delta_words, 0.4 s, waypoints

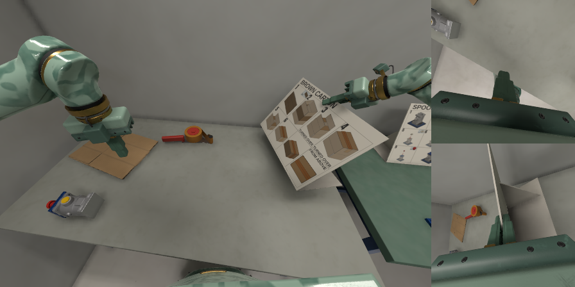R 424 284 492, -45 67 59, 86 49 10, 3. L -253 295 255, 0 100 0, 97 0 23, 0. Base. Head -3 46. Camera 639, 0 72 70, 100 0 0

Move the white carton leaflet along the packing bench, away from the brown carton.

R right 106 up 2 away 25 cw 13 close 3 L right 0 B500500500
